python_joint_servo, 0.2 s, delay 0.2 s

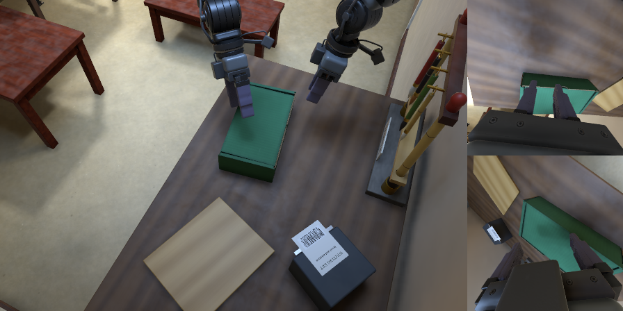R joints -28 -2 -3 113 5 -51 89, 384 -226 121, 56 0 -83, -83 5 -56, 94. L joints 72 8 -117 82 -43 -10 34, 410 -46 129, 1 -27 -96, 80 -58 17, 33. Torso joints 649. Base. Camera 895 -438 760, -51 19 -84, 35 94 0
right.servo_j([-0.482, -0.030, -0.053, 1.965, 0.091, -0.883, 1.549])
right.gripper.move(0.094)
left.servo_j([1.263, 0.146, -2.044, 1.437, -0.750, -0.166, 0.601])
left.gripper.move(0.033)
torso.move(0.649)
base.move(0.000, 0.000, 0.000)

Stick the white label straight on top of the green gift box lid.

right.servo_j([-0.267, 0.010, 0.029, 1.736, -0.179, -0.630, 1.626])
right.gripper.move(0.044)
left.servo_j([1.261, 0.145, -2.045, 1.434, -0.749, -0.165, 0.599])
left.gripper.move(0.044)
